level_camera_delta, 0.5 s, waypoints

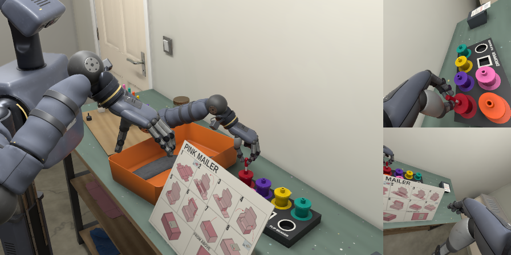R -116 462 834, 0 100 0, 100 0 -1, 96, tips 15 -12 123, 21 106 124, 4 106 125, -13 107 122, -28 104 102. L 180 760 1275, 5 100 1, -95 4 32, 9, tips 15 -34 125, 25 -57 125, 7 -58 126, -11 -43 56, -22 -42 51. Base. Camera 1783, -1 44 90, 100 2 0

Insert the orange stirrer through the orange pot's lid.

R500500500500502500500 L500477502500500500516t500506499i499491500m500492499r500502508l501501506 B500500500
